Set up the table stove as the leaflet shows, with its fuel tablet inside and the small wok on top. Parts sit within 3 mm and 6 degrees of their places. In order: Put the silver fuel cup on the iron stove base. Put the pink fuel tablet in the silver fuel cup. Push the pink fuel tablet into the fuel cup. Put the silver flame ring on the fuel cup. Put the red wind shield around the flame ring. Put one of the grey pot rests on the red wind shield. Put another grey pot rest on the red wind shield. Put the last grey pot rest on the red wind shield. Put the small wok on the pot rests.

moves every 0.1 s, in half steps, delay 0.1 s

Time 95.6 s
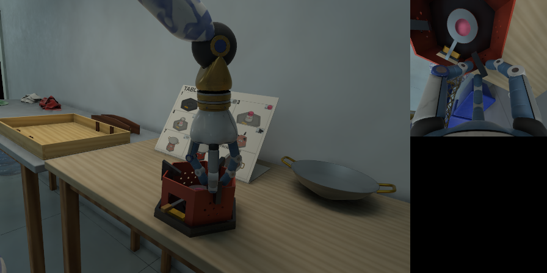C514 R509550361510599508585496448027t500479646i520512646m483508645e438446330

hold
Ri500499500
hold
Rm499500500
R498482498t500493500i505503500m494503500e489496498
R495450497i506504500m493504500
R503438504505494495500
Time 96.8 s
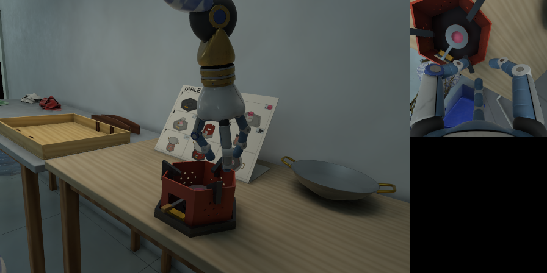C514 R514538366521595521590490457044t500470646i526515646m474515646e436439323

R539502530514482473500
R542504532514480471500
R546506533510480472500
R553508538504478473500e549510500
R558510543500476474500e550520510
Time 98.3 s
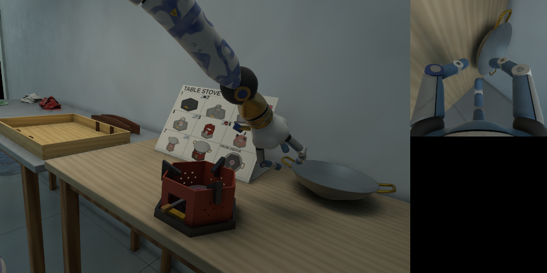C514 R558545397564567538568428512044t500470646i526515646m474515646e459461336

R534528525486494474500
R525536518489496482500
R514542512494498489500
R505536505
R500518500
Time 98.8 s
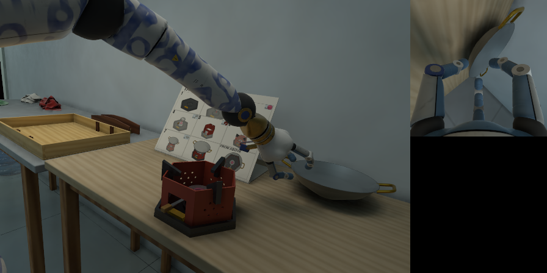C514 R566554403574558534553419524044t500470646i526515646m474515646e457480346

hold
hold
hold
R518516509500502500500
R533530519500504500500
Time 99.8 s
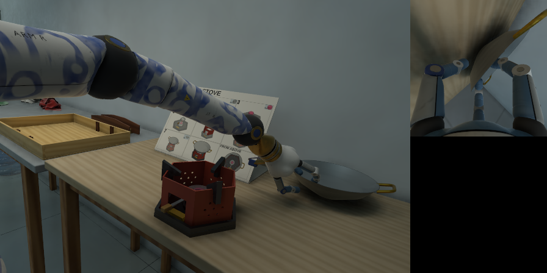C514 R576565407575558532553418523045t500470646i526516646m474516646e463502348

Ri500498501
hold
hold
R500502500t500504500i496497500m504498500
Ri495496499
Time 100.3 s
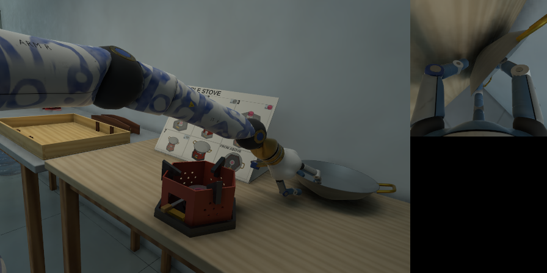C514 R577566408575557533553418523044t500470646i526516647m474515646e464504347

Rt500504500
Rt500504500i495496499m504498500
Rt500504500m503498500
Rt500504500i496497500m503497500
Rt500504500i497497500m504497500
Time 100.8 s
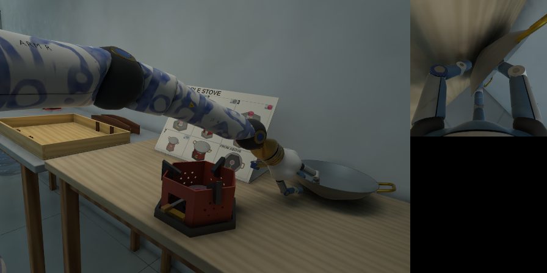C514 R577566408575557533553418523031t500478646i520513646m479512646e464504347

Rt500504500i497497500
Rt500504500i496497500m504498500
Rt500504500i496497500m504497500
Rt500504500i496496500m504497500
Rt500504501i496496500m504497500
Rt500504501i495496500m505497500
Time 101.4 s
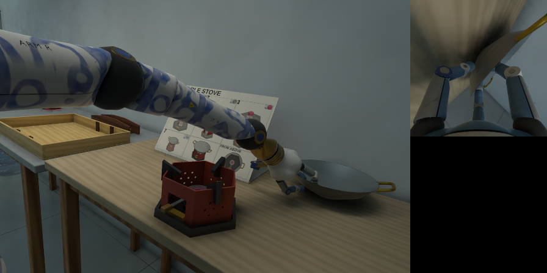C514 R577566408575557533553418523020t500484646i515510647m484510647e464504347

Rt500504500i495496499m505497499
Rt500506500i494496499m505497500
Rt500506500i494496499m505496500
Rt500501500i495496499
Ri494495499m505496499
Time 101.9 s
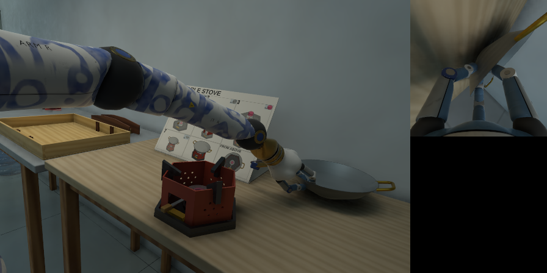C514 R577566408575557533553418523008t500490648i510508648m490507647e464504347

Ri494495499m506495499
Rt500513494i488491492m512492492
Rt500522488i479486482m521487483
Rt500528483i472482473m528483474
hold
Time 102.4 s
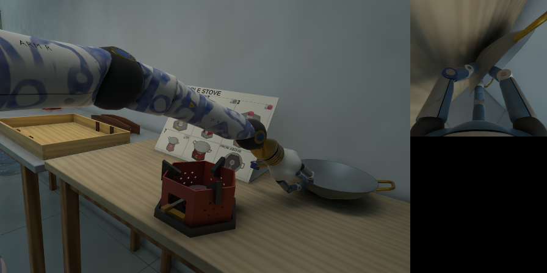C514 R577566408575558533553418523000t500490647i506505647m494505646e464505347

Rt500525484i474482476
Rm526483477
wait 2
R498462498
R493426495
R476410479502502498500t500526483m526484477
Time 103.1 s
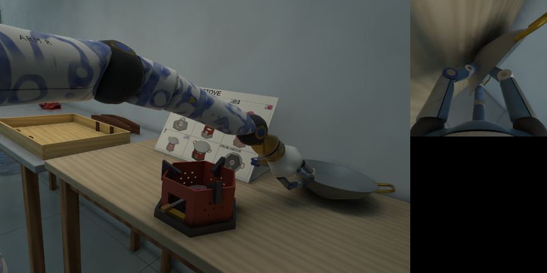C514 R577562408574558532554419523000t500491647i505505646m495504646e464502347

R453418461i475482477e443392501
R435438446
R423458435
R415470435
R412470441
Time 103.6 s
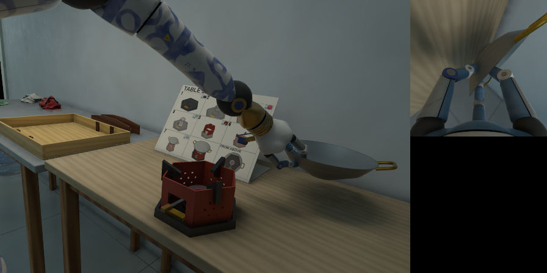C514 R561545395575558533553418522000t500491647i505505646m495504646e455469342

R408468446
R407470448
R409470448500502500500
R409470450
R407472452
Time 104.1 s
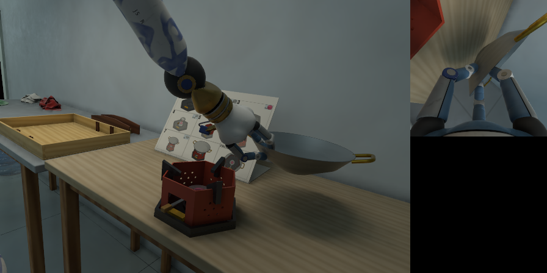C514 R535537381574559533554419523000t500491647i505505646m495504646e446444326

R405472452500500498500
R406474454
R406474454500502498500
R404476455
R404476455
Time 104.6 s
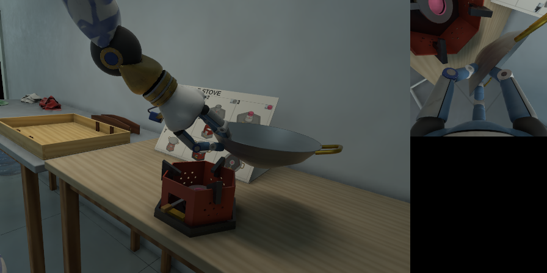C514 R509530368573560533555420524000t500491647i505505646m495504646e432430310

R406476454t500527482i476482478m525484478
R406478454
R404478455
R411480466501500496500
R446490519501500494500
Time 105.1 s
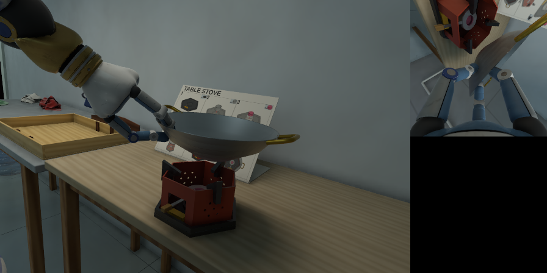C514 R482525355573560533555420524000t500491647i505505646m495504646e429422289

R485504569
R502528577
R508546551
R506552523
R501546508
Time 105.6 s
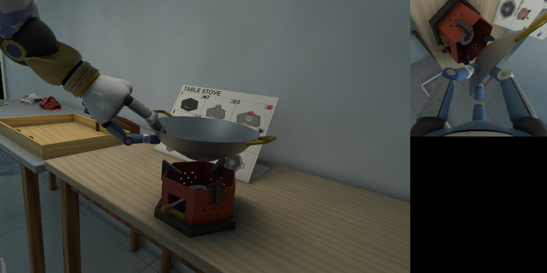C514 R479532368574559532553419524000t500491647i505505646m495504646e422427301

R500526500
hold
hold
hold
R498498500501500496500
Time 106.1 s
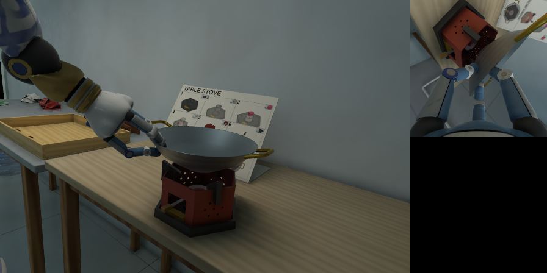C514 R479537369574559533554419524000t500491647i505505646m495504646e419431308

hold
R500506502501502496500
R501518504
R499522506501502496500
R499522504501502496500t500528481m525485479
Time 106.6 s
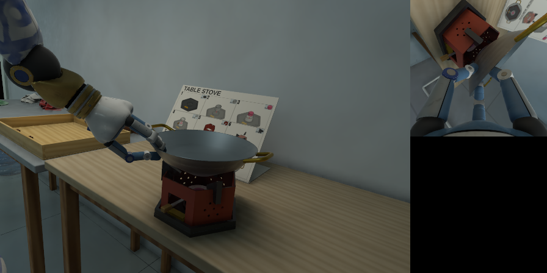C514 R479540370575558532553419523000t500491647i505505646m495504646e418433311

R500520500
R500514498
R500506498
hold
Ri477481479
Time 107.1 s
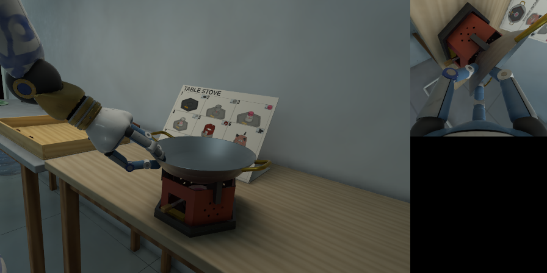C514 R479545370575558531553418523000t500491647i505505646m495504646e416437316

hold
R500500500500500500500t500522486i482486485m519488485
Rt500508496i493495496m507496496
Rt500499500i501500500m499500500
Rt500498500i501500500m499500500
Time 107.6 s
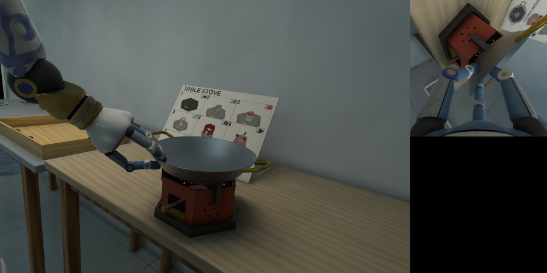C514 R479545370575558531554419523001t500491647i505507647m494505646e416436316

Rt500498500i502500500m499500500
Rt500498499m499500499
Rt500495499i505502499m495502499
Rt500488500i512504499m488505500
Rt500486500i519507498m482508499
Rt500490500i516505499m486506500
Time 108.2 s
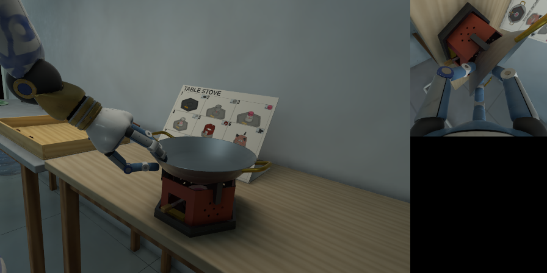C514 R479545370575558531553418523013t500484646i510509646m489508646e416437316

Rt500496500i507503501m493503501
Ri501500501m499500501
Ri498499501
hold
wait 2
R478478491t500494500i505503500m495503500
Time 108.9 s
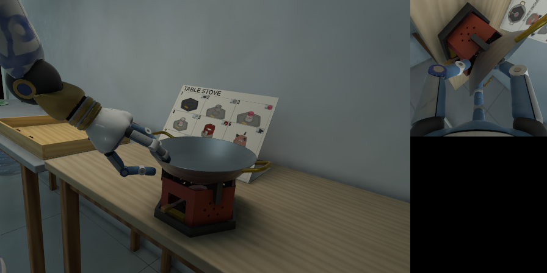C514 R479545370575558532553418523036t500474647i523513646m477513646e416437316

R455456483t500488500i510506500m490506500
R444440477t500484500i514508500m486508500
R444432479t500486500i513508500m487508500
R450424480t500491500i509505500
R457422483
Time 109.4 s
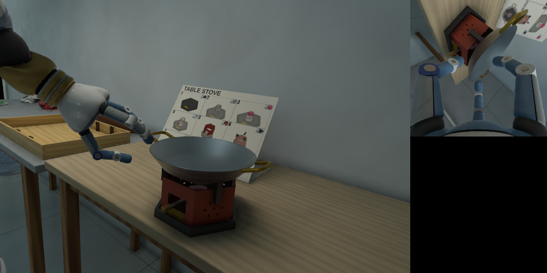C514 R468532365575558532553418523065t500459647i535520646m465520647e418428301

R466426487
R472434490
R478446491
R483458493
R491476497
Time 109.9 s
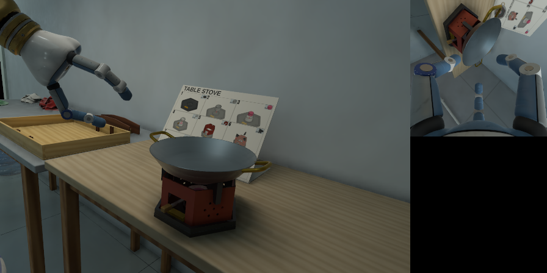C514 R459514362575558532553418523074t500455647i539523646m461523646e426421285

hold
hold
hold
hold
hold
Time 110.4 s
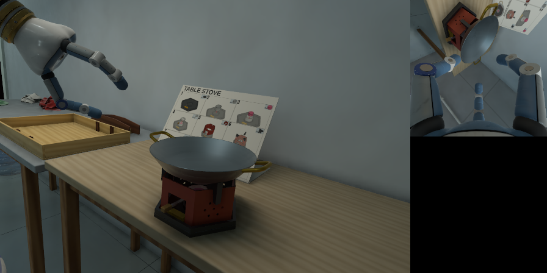C514 R458511361576557532553418523075t500455647i539523646m461523646e427421283

hold
hold
hold
hold
hold
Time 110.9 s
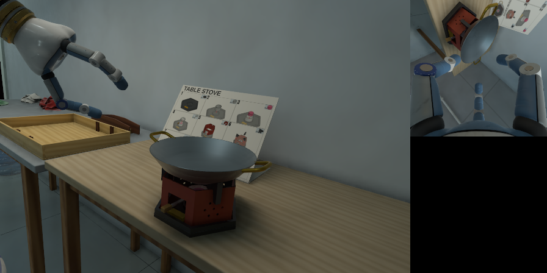C514 R458511361576557532553418523075t500455647i539523646m461523646e427421283

hold
hold
hold
hold
hold
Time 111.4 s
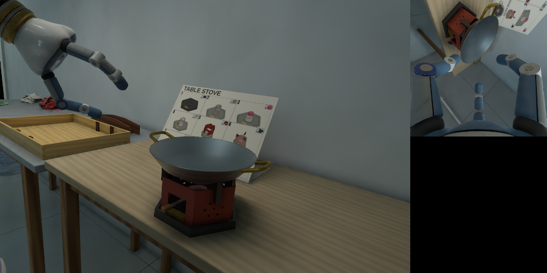C514 R458511361576557532553418523075t500455647i539523646m461523646e427421283

done
